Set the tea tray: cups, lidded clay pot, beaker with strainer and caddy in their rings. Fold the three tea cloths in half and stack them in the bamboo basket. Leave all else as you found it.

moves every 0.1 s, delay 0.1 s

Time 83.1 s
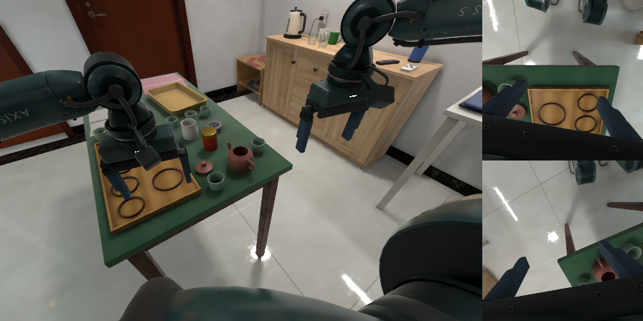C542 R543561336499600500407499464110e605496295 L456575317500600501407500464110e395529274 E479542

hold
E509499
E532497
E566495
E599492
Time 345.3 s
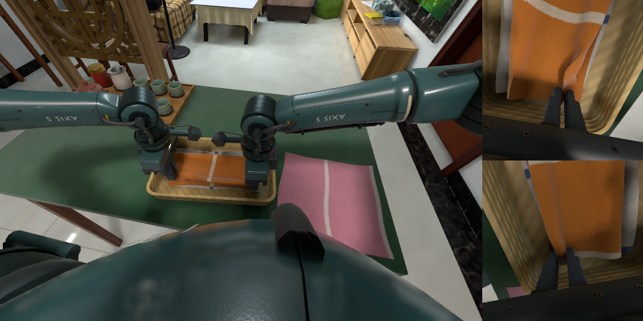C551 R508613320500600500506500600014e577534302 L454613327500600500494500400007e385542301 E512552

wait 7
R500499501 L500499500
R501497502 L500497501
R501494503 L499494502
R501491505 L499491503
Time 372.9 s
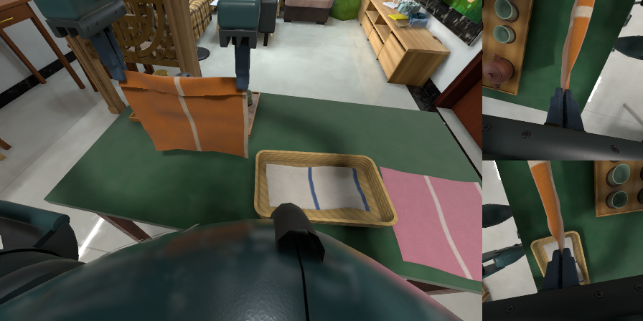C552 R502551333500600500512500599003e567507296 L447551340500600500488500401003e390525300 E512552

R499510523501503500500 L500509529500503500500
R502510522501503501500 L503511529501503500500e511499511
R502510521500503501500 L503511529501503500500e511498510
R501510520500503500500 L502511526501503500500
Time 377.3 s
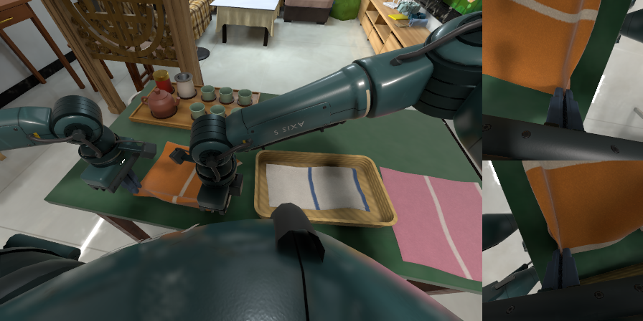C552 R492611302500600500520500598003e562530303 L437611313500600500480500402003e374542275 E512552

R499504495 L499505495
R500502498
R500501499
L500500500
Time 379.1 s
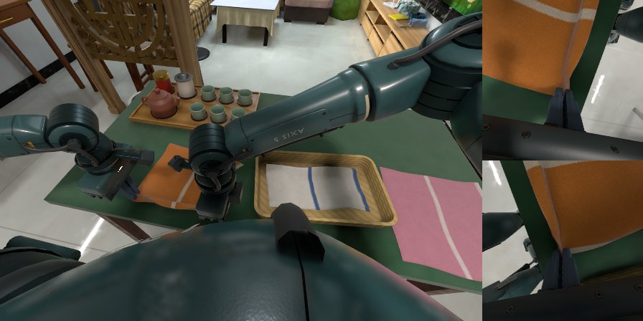C552 R492611299500600500520500598003e561530303 L437611310500600500480500402003e373542272 E512552

R503484496 L503484496
R503481496 L503482496499500500500
R502479497 L502480497
R500478498 L501478498
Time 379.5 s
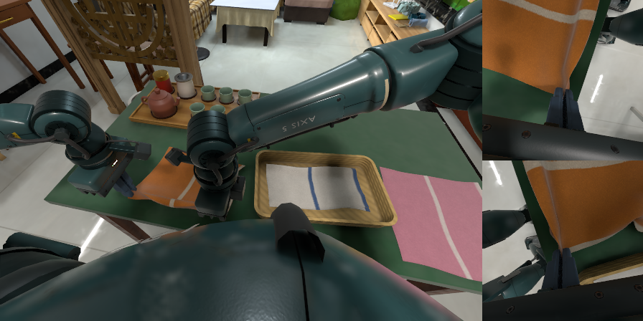C552 R493604297500600500520500598003e563526303 L438604308500600500480500402003e373541272 E512552

R500477498 L500476498
R500476498e504485496 L500476498
R500476498e503485496 L500476498
R499475498e503487496 L499476498
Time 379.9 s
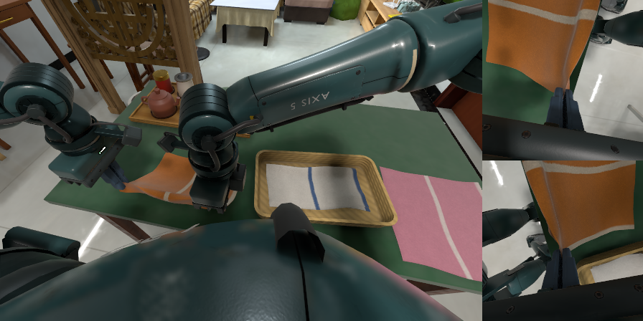C552 R493593296500600500520500598003e565519301 L438592307500600500480500402003e373540271 E512552

R499475498e503488496 L499476498
R500476499e503488496 L500476498
R500476499e503488496 L500475499
R500476499 L500476500
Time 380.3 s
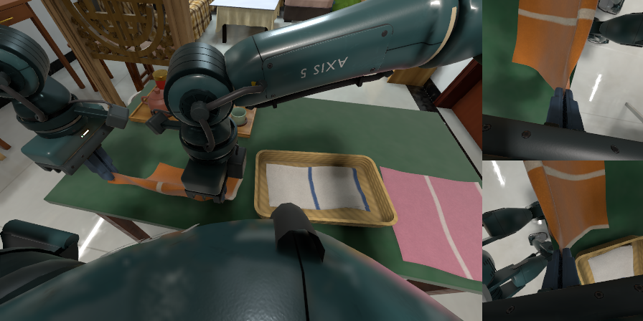C552 R493583295500600500520500598003e566515300 L438583306500600500480500402003e373539271 E512552

R499476500 L500476500
R500475500 L500476500
R500476500 L500476500
R500476500 L500476500
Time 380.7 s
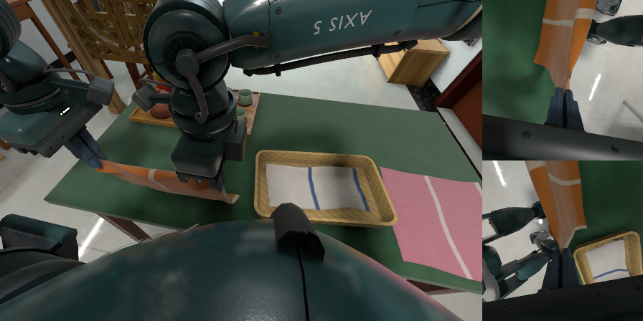C552 R492572295500600500520500598003e567509297 L438571306500600500480500402003e374537274 E512552

R500476500 L500476501
R500478500 L500479500
R500481501 L500481500
R500487500 L500487500
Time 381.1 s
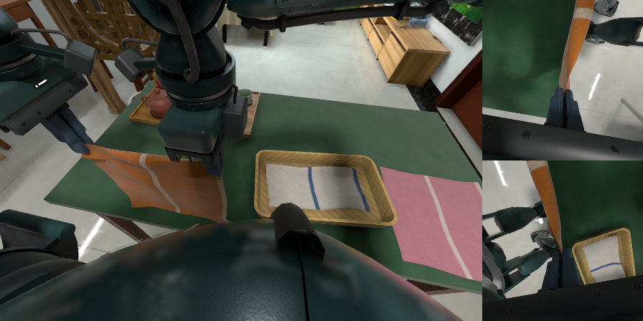C552 R492563295500600500520500598003e568506296 L438563306500600500480500402003e375536276 E512552

R500492500 L500492501
hold
L500499500
hold
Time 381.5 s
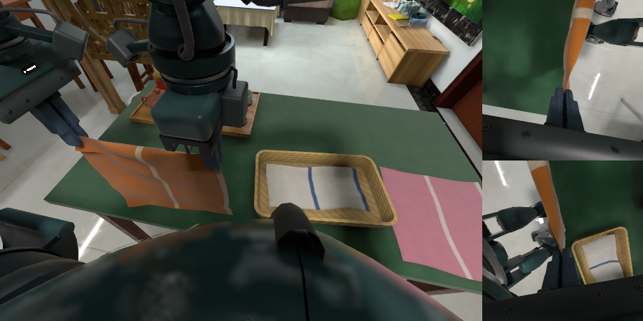C552 R492560295500600500520500598003e568505295 L438560306500600500480500402003e375535278 E512552

hold
R500500500
hold
hold
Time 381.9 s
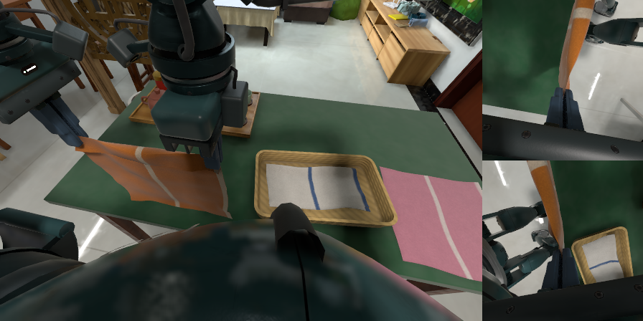C552 R492560295500600500520500598003e568505295 L438560306500600500480500402003e375535278 E512552

hold
hold
hold
hold
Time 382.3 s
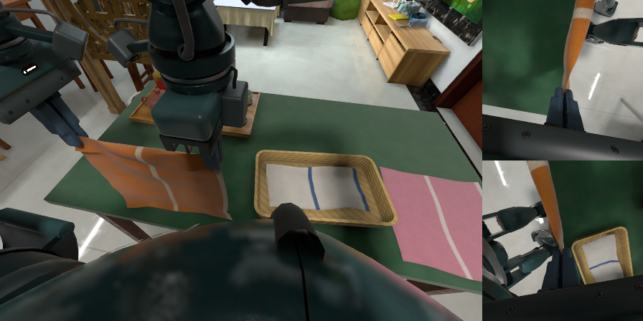C552 R492560295500600500520500598003e568505295 L438560306500600500480500402003e375535278 E512552

hold
hold
hold
hold
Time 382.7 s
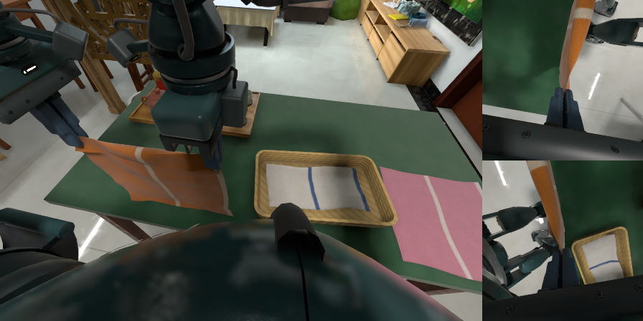C552 R492560295500600500520500598003e568505295 L438560306500600500480500402003e375535278 E512552

hold
hold
hold
hold
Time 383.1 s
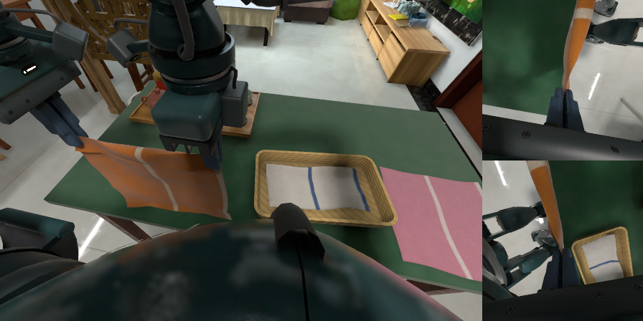C552 R492560295500600500520500598003e568505295 L438560306500600500480500402003e375535278 E512552

hold
hold
hold
hold
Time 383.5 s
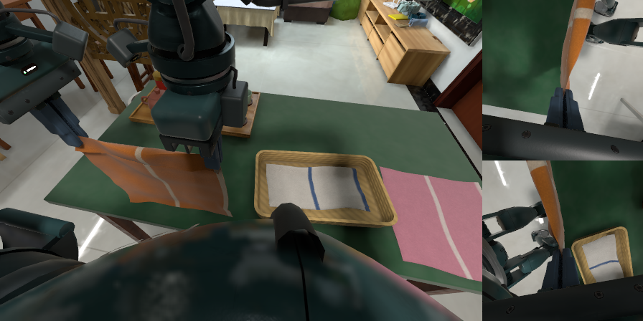C552 R492560295500600500520500598003e568505295 L438560306500600500480500402003e375535278 E512552

hold
hold
hold
R500500501 L500500501
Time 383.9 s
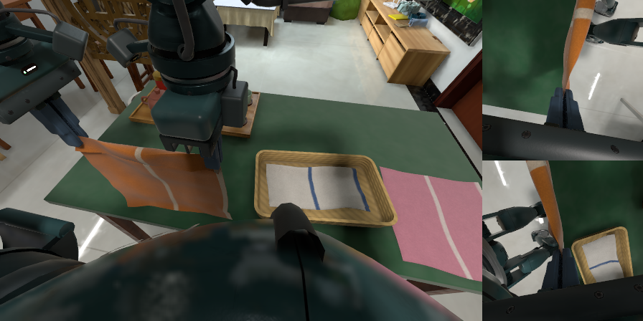C552 R492560295500600500520500598003e568505295 L438560306500600500480500402003e375535278 E512552

R500501503 L501501502
R501502505 L501502505
R502503507 L501503507
R502503509500501501500 L502503509501501500500
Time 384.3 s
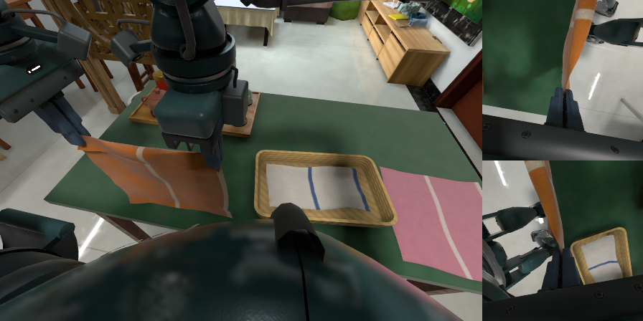C552 R493561297500600500520500598003e568505295 L438561308500600499480499402003e376535279 E512552

R502503510 L502503511
R502504511 L502504511
R502505510 L502505510
R502506510 L502505510
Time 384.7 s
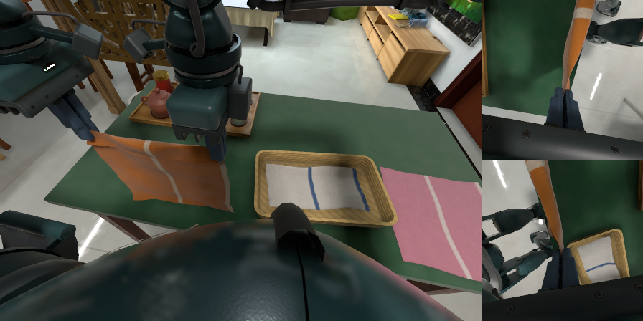C552 R494562301499600500521500598003e569507296 L439562312500600500479500402003e377535281 E512552

R502506510 L502506510
R502506510 L502507509
R502507509 L502508509
R502509509 L502509510
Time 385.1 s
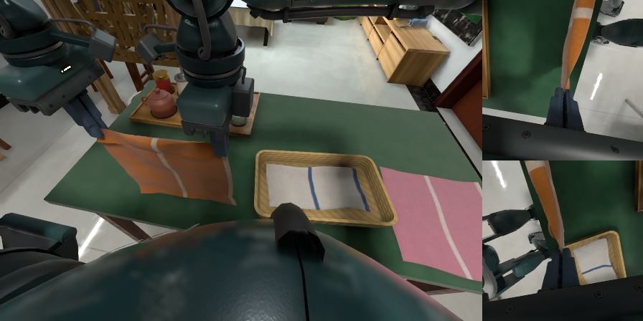C552 R494565305499600500520500598003e569509297 L440565316500600500480500402003e377535283 E512552

R502511510 L502510511
R502512511 L503511511
R503512511 L503512511
R503513511 L502513511
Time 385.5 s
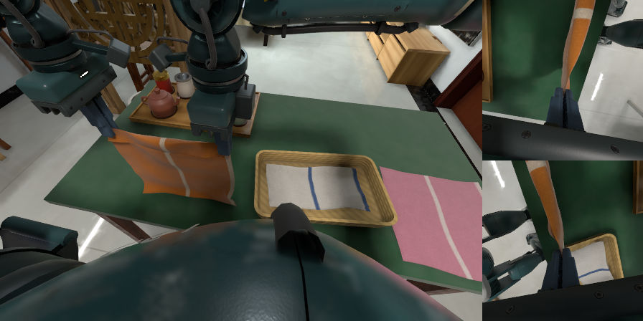C552 R495569309499600500520500598003e570512298 L441569320500600500479500402003e378536285 E512552

R502513512 L502513511
R502513512 L502513512
R503513512 L503513512
R503513512 L503513513
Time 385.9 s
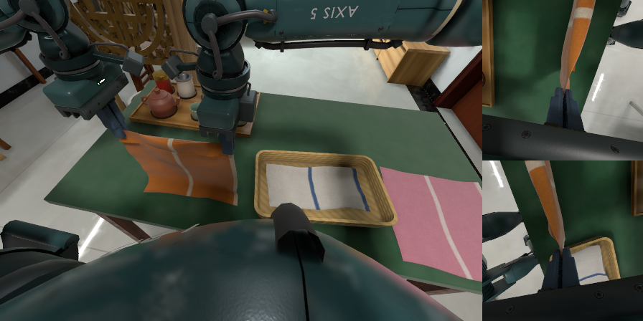C552 R496575314499600500521500598003e570515299 L442575325500600500480500402003e379537287 E512552

R503513512 L502513513
R502513512 L502513512
R502513512 L503513512
R502513512 L503513512
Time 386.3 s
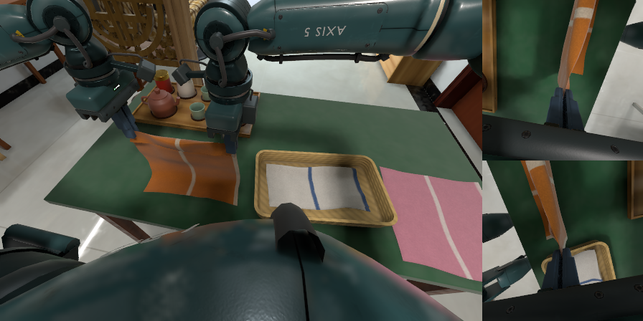C552 R497580320499600500521500598003e570519300 L443580331500600500479500402003e381538290 E512552

R503513513 L503513512
R503513513 L502513512
R503514512 L502513513
R502513512 L503514512
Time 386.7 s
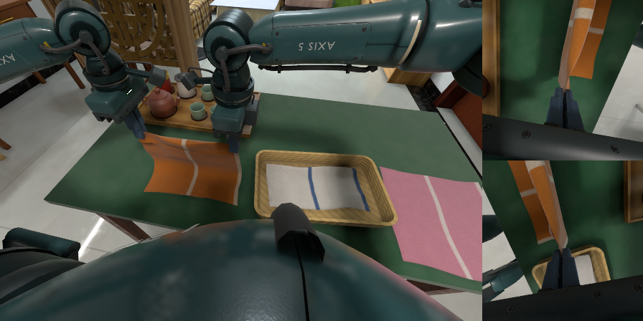C552 R499586325499600500521500598003e570522301 L444586336500600500480500402003e383540293 E512552

R502513512 L503513512
R503513512 L502513512e503499506
R503514512 L502513513e505501506
R503513512 L503513513e505503507
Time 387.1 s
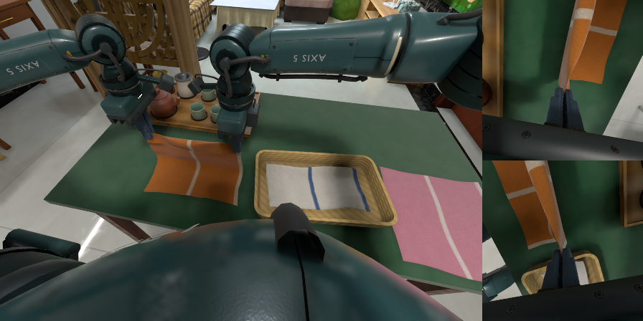C552 R500592331499600500521500598003e569527302 L445592342500600500479500402003e385541297 E512552

R503513513 L503513512
R503513512 L502513512
R502513512 L502513512
R502513512 L503513512
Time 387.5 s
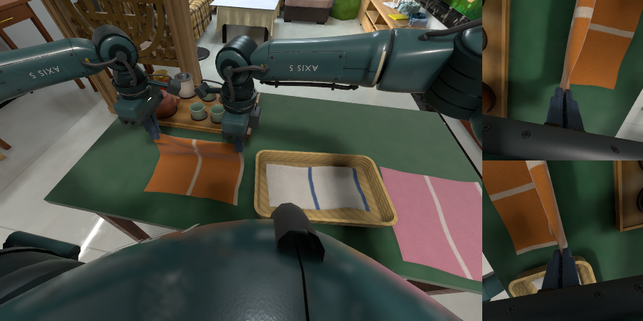C552 R501598336499600500521500598003e568531303 L446598347500600500479500402003e388543300 E512552

R502514512 L503513512
R503514513 L503513513
R503513513 L502514513
R503513512 L502514512
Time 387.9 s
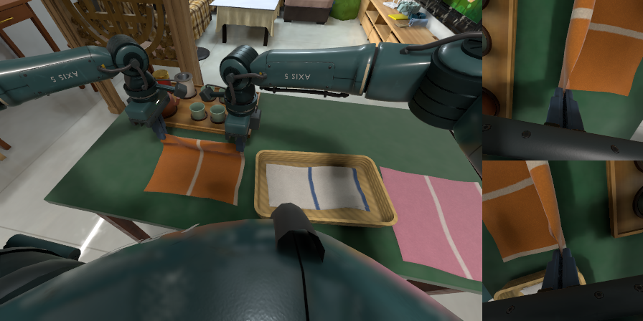C552 R502603341499600500521500598003e566534303 L447603352500600500479500402003e390544302 E512552

R502513512 L503513512
R502513512 L503512513
R503513512 L502513513
R503512511 L502512511
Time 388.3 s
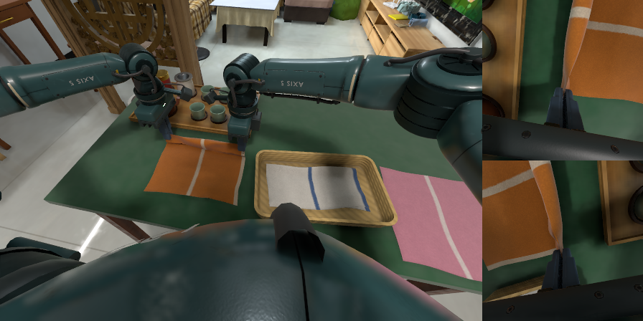C552 R503609347499600500521500598003e563539304 L448609358500600500479500402003e394547306 E512552

R502511509 L502510509
R501507507 L502507506
R501504504 L501505504
R500502502
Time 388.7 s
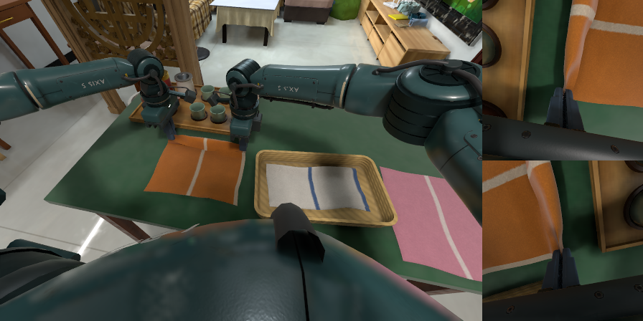C552 R504612350499600500521500598003e562541304 L449612360500600500479500402003e396548308 E512552

hold
hold
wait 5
R500500502499500499500 L500500501
R500500503 L500501502
